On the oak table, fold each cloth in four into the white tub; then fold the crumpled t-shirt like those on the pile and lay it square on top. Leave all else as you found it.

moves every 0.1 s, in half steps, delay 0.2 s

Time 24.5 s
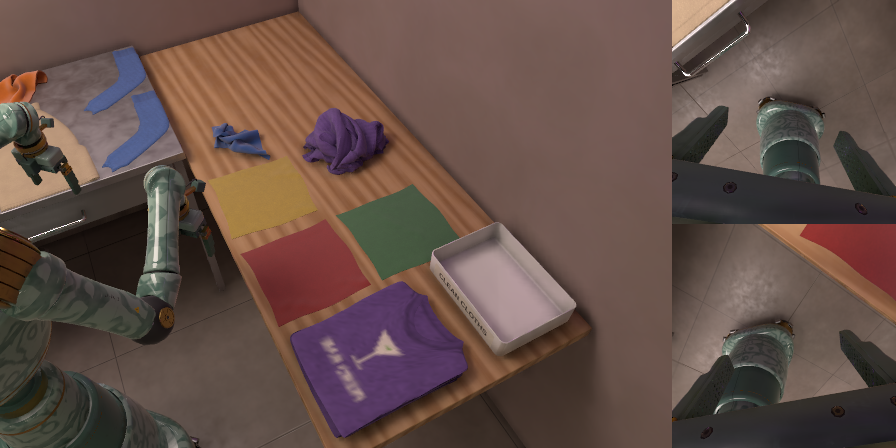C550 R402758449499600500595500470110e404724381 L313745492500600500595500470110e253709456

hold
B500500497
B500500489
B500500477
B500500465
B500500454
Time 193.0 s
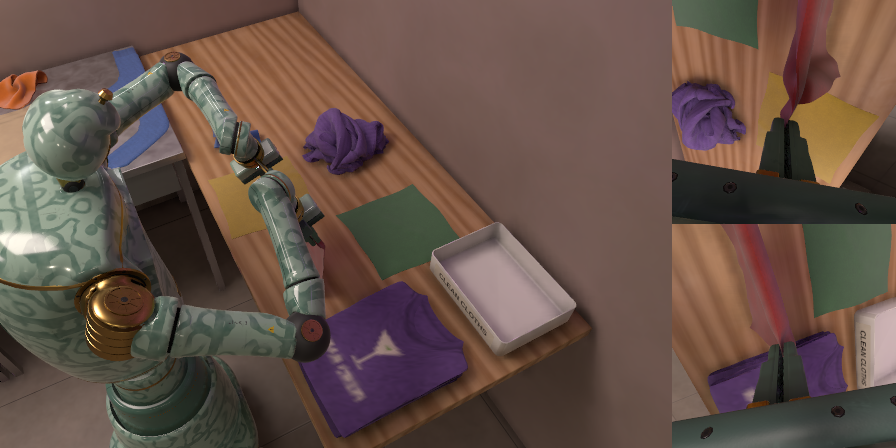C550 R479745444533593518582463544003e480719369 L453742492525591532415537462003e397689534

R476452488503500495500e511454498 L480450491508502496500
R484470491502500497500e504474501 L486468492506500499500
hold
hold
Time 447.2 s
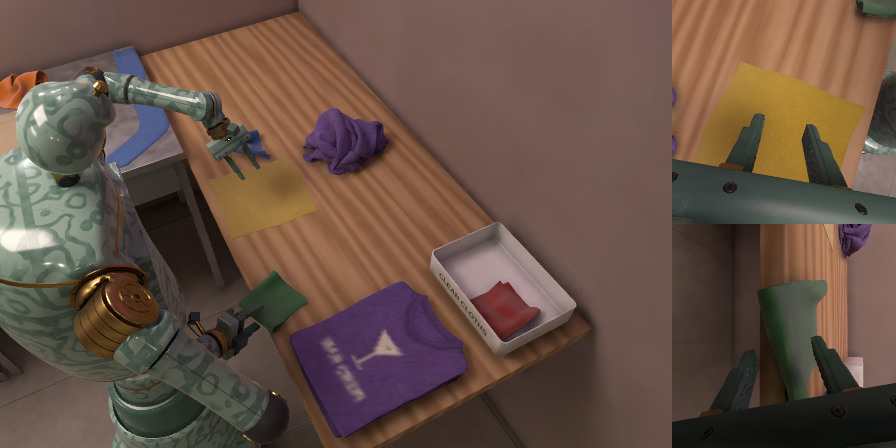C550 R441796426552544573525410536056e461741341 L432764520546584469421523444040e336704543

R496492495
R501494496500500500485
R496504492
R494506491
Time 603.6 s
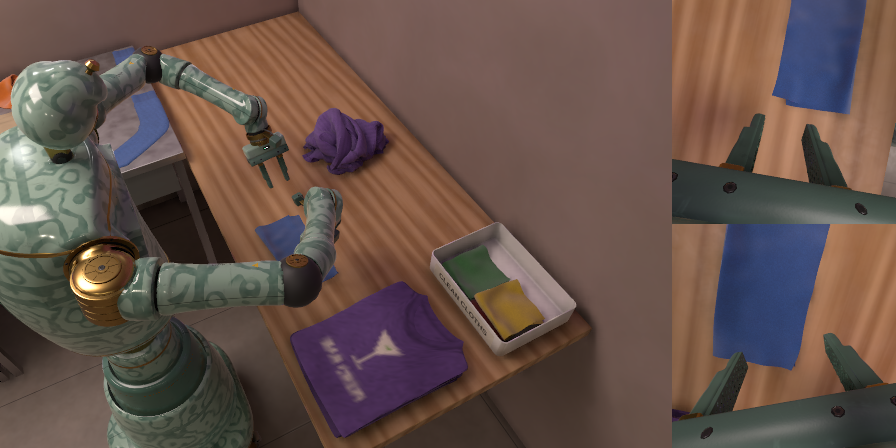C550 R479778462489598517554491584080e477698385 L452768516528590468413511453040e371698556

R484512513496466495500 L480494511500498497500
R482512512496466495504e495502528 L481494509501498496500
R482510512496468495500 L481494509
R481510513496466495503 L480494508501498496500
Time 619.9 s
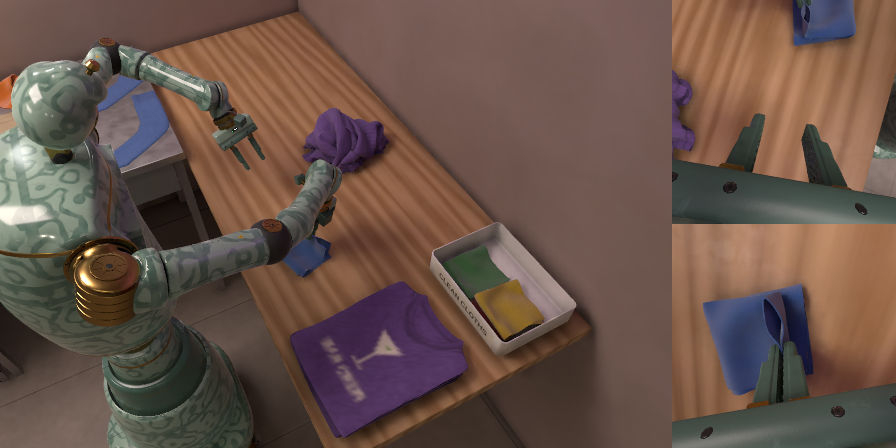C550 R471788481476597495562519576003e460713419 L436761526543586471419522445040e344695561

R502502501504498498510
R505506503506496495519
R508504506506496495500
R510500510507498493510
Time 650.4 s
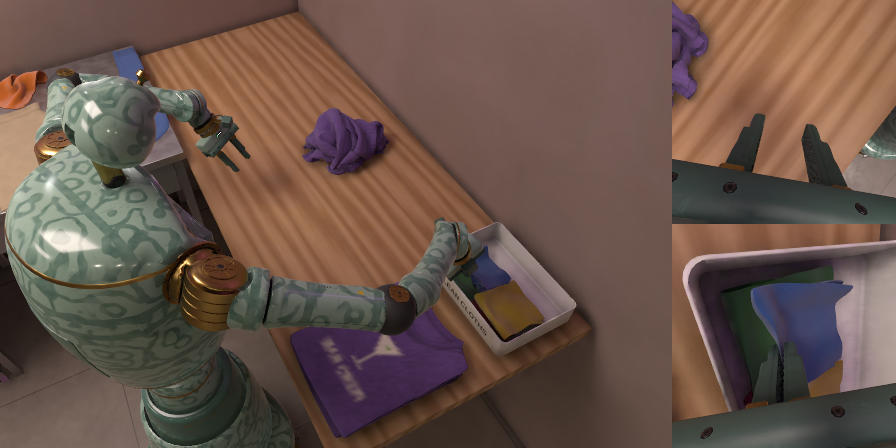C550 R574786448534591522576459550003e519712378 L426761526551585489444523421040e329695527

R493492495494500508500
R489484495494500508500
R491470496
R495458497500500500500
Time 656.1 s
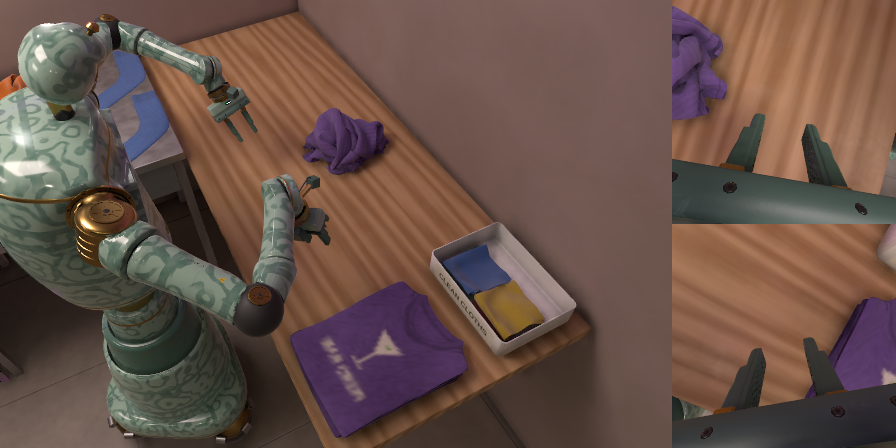C550 R480759454530594518591478466040e460701372 L427761556544585471419523446040e336695591

R492510553501508506500 L520508507496468509500
R493510551501508506505 L520508507498466510500
R493508551501508506500 L519506504498466510500
R493508551501508506500 L519506504498468510504
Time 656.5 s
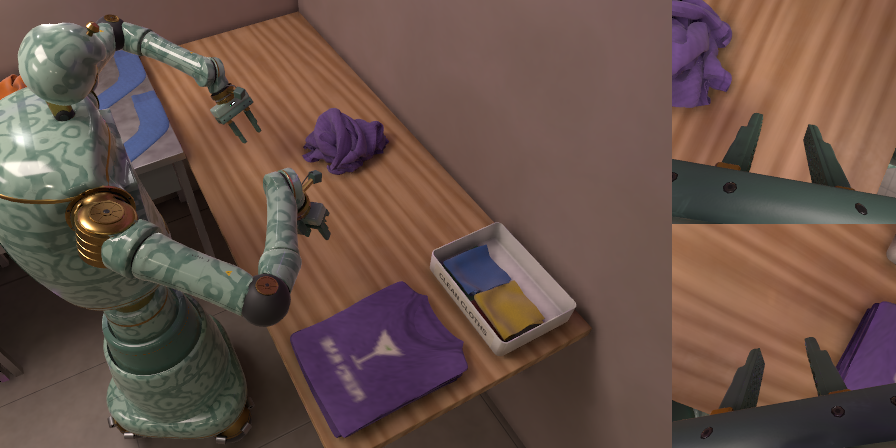C550 R480760460527595517591480464043e463703380 L430762556544587475426519436044e340695591

R493510551501508506500 L518508505498468510500
R493510551501508506504 L518508505498468510500
R493510551501508506500 L519508504498466510500
R493510551501506506500 L518508505498466510503
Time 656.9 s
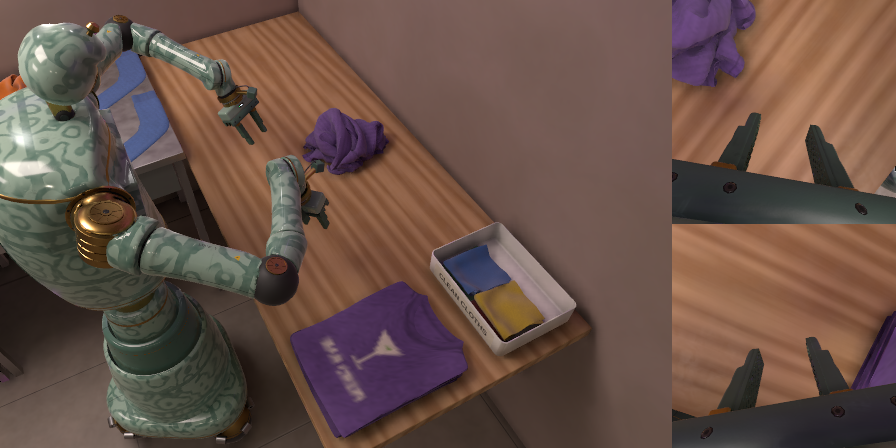C550 R479762471525596516589484458045e466705391 L434764558542589484442513419048e346695590

R493510551503506507500 L517508504498468510500
R493508551503508507503 L518506505499468509500
R492508550501508506500 L519506504499468509500
R492508550501508506500 L519508504496466509504
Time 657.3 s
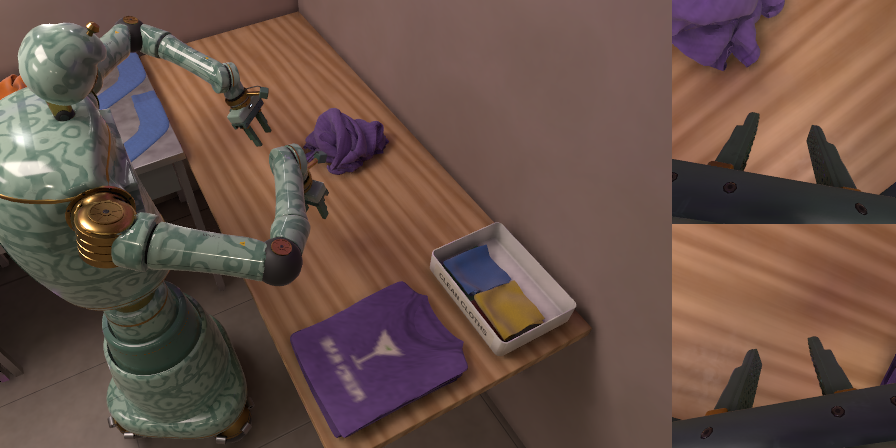C550 R477765483520597515587489453049e467706403 L438766559537593493465506406051e353695589

R493510551502508504500 L517508504496466509500
R493510551502508504504 L515508503498468510500e538490488
R493510551501508506500 L515506503498468510500
R493508551501508506500 L518506503498468510503
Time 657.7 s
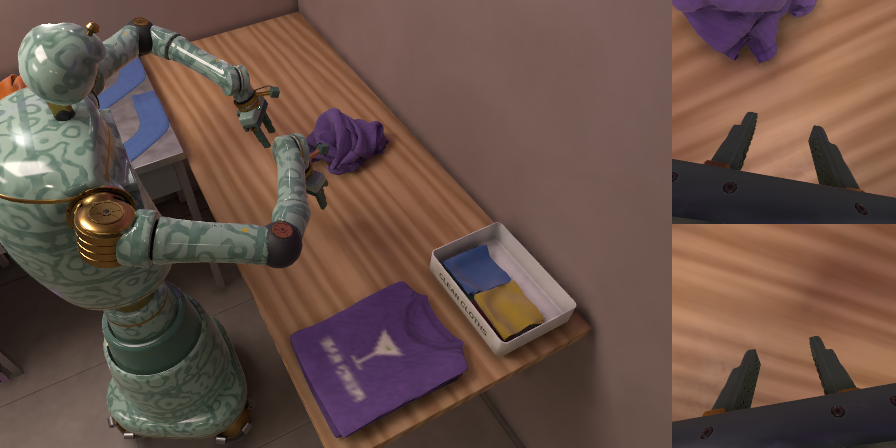C550 R476767494517598514585493447052e466708414 L443768560531595499489502401055e361695587

R493508551501506506500 L518508503498468510500
R493508551503506507504 L518506503498468510500
R492510550503508507500 L517506504498468510500
R492508546502508504500 L515506503497470508500
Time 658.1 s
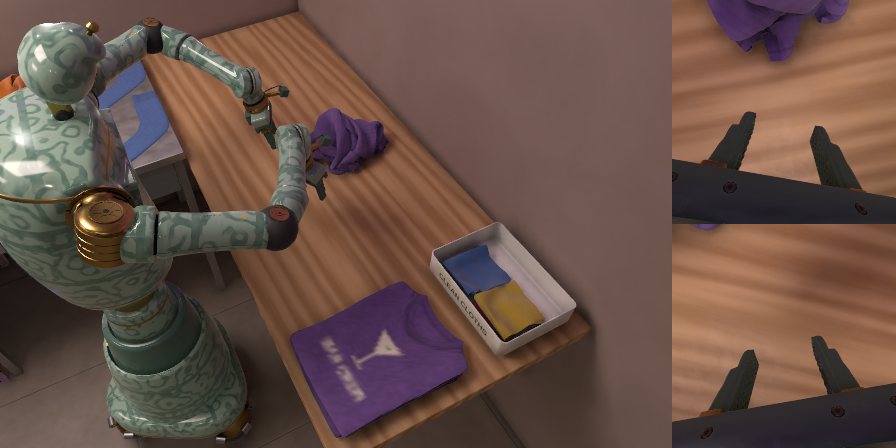C550 R475769505514598513582496443056e463709426 L446770561523597503513500401058e369694584

R495504531 L509504501499480504500
L503500500500492503503
hold
hold
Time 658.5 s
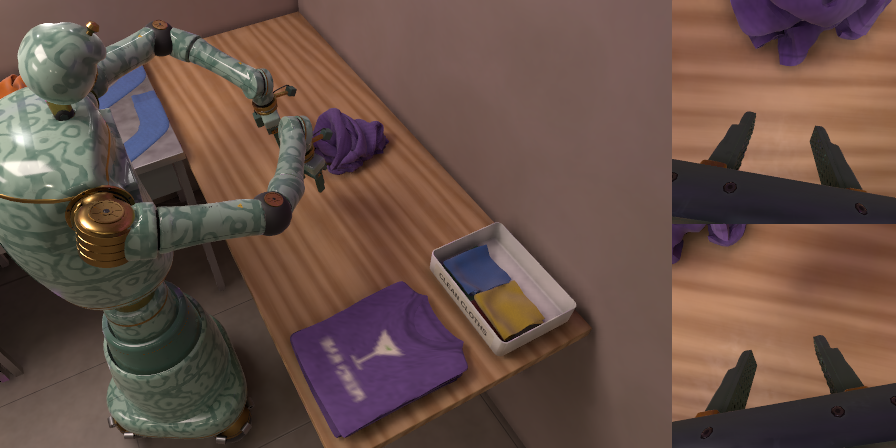C550 R473771514511599513579500439060e459710435 L449771561517598506533500405058e375694580

hold
hold
L513516519502490494495
L526532536504478491490
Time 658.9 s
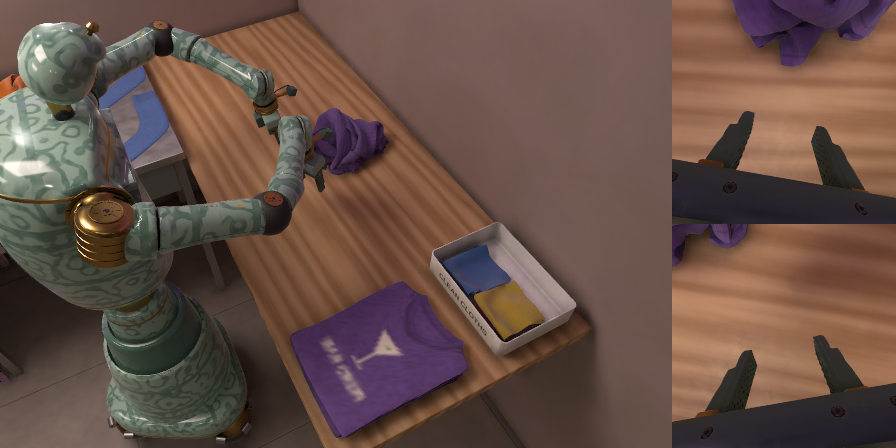C550 R473771515511598514579500439060e459710435 L449771561516599506533500406061e376694580

L532540545505472489500
L533538547506470487495
L531538546506470487500
L529536542506472487500
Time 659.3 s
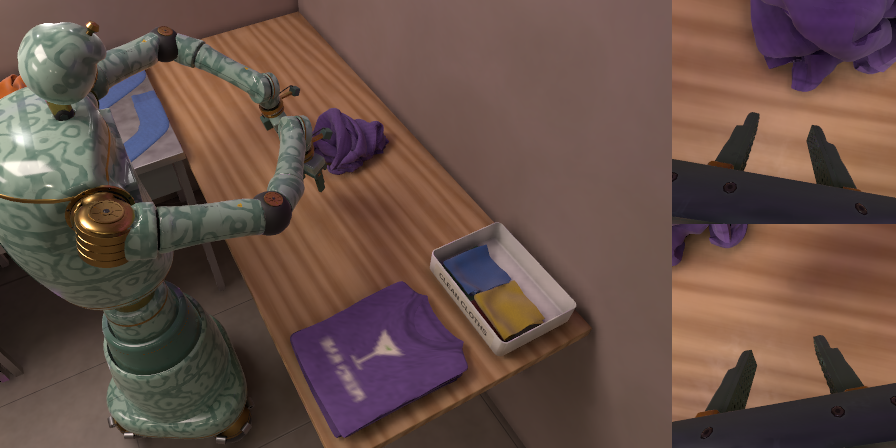C550 R473771515511598514579500439060e459710435 L455778568520597512547501412046e377697579

L523532530506482492500
L515524518
L511520508
L510520507
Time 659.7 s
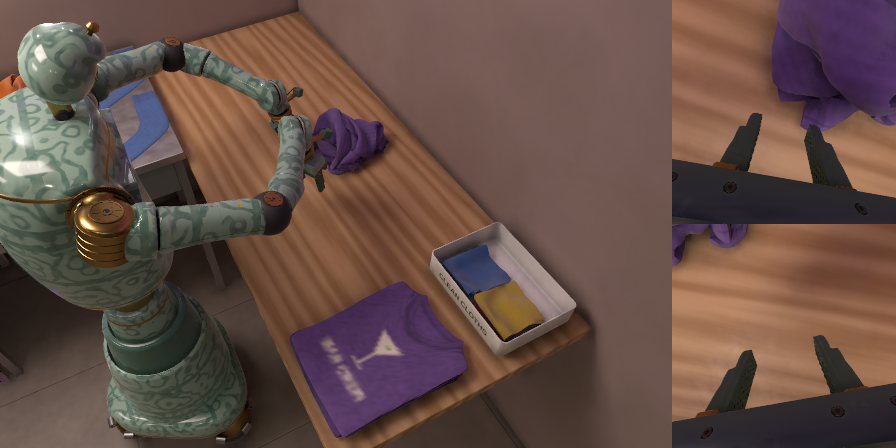C550 R473771515511598514579500439060e459710435 L460785576524595519560500420046e381703575

L510522507
L509518509
L505512503
hold
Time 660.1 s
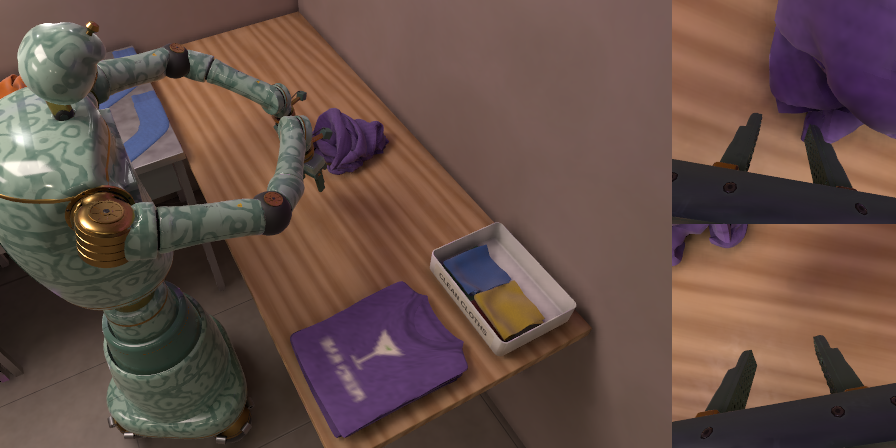C550 R473771515511598514579500439060e459710435 L463790578524595519560500420046e383706572

hold
hold
L502506504
L507516507
L510522507
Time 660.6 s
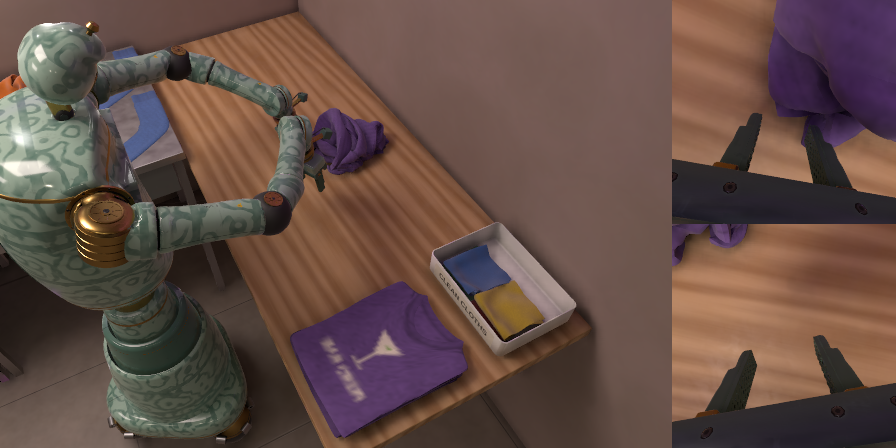C550 R473771515511598514579500439060e459710435 L463791578524595519560500420046e384708571

L509520504
L505510503
hold
hold
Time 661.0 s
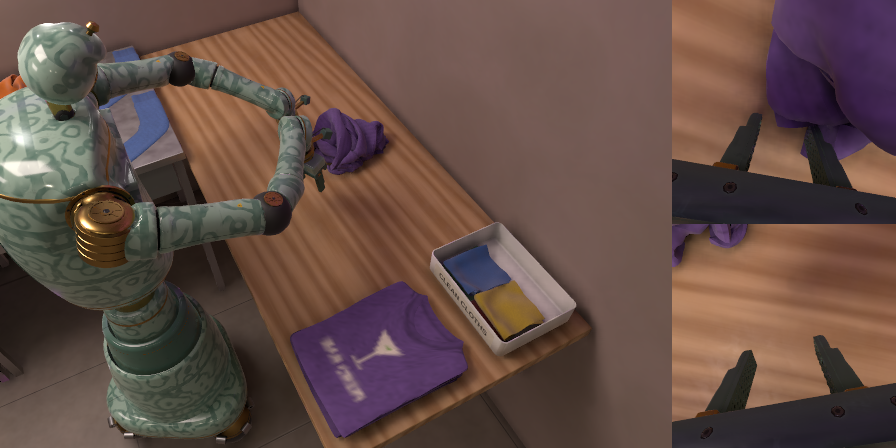C550 R473771515511598514579500439060e459710435 L465795580524595519560501420046e386711568

L498500499500500500491
hold
L498498499500500500493
hold
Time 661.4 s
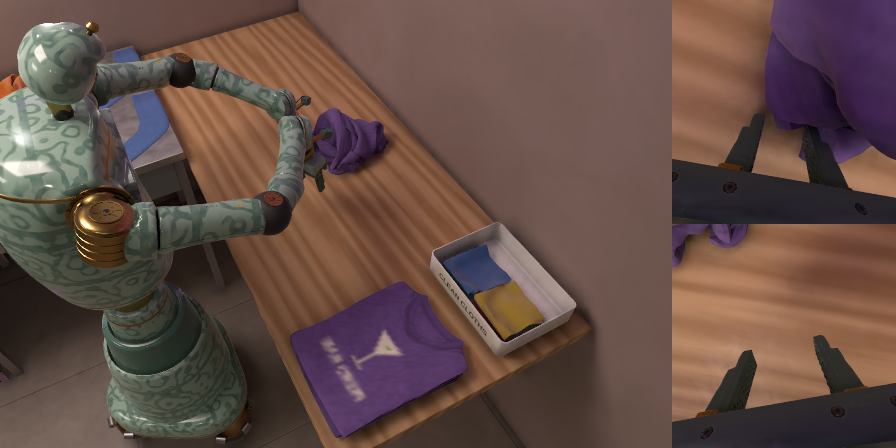C550 R473771515511598514579500439060e459710435 L465795580524595519560500420037e386711568

hold
hold
L500500500500500500492
hold
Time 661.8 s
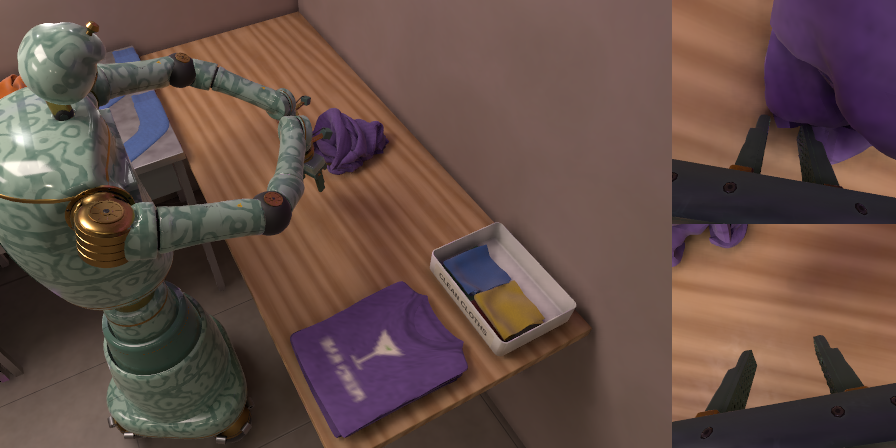C550 R473771515511598514579500439060e459710435 L465795580524595519560500420030e386711568

hold
hold
L498498499500500500490
L498498499500500500490
L500498500500500500503
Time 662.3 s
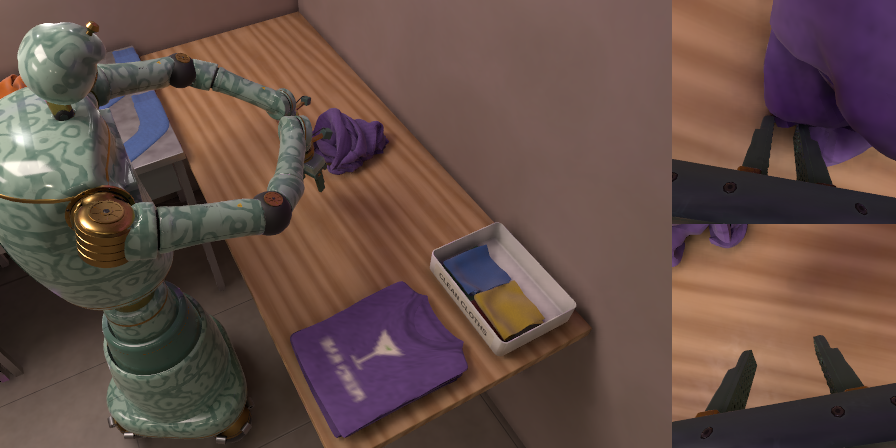C550 R473771515511598514579500439060e459710435 L465795580524595519560500420022e386711568

hold
L498500499500500500497
hold
L498498499501500498497
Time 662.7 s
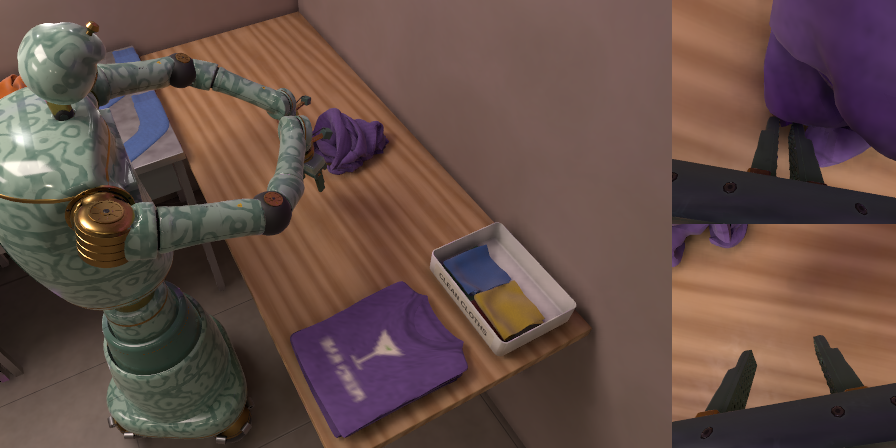C550 R473771515511598514579500439060e459710435 L465795580524595519560500420012e387711568

L500498500501500498504
L500498500500500500490
L500500500500500500503
hold
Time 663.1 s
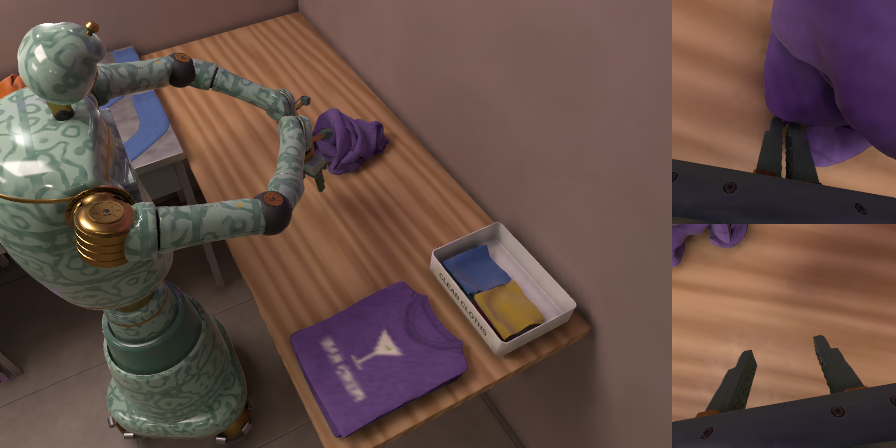C550 R473771515511598514579500439060e459710435 L465795580525595519561500420002e386711568

hold
L498498499500500500495
hold
hold
